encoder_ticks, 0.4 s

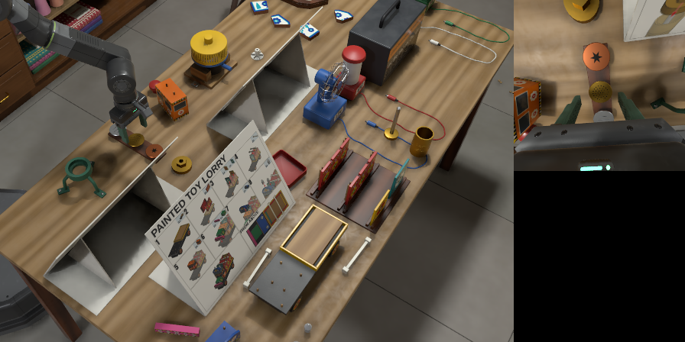R joints -15 58 70 0 53 -132, 650 88 65, -1 0 -100, -55 -83 0, 69. Torso joints 494. Base. Camera 1064 -1014 1379, -2 59 -80, 100 5 0
1881,2704,2840,2051,2651,547,69,494,0,0,2048

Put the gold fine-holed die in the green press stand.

1881,2734,2852,2051,2608,548,69,495,0,0,2048
